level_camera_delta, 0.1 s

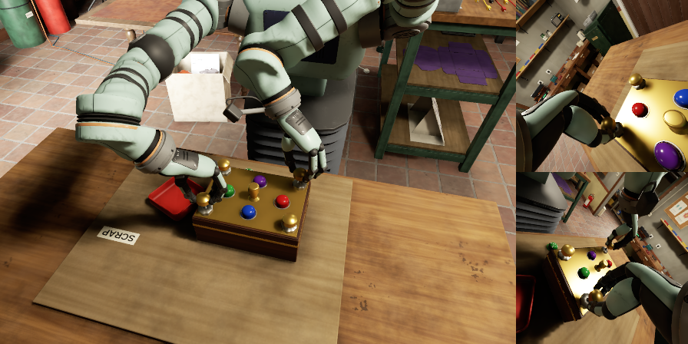R -101 432 379, 0 100 0, 99 0 12, 17, tips 13 23 104, 20 53 106, 5 53 106. L 69 431 436, 0 100 0, -80 0 60, 18, tips 13 -24 104, 20 -55 106, 5 -54 104. Base. Camera 558, -1 70 71, 100 2 0

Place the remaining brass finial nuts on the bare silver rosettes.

R500500500500500500485t501516495i499492498m500491496 L500500500500500500485t502484495i498511497m500505498 B500500500
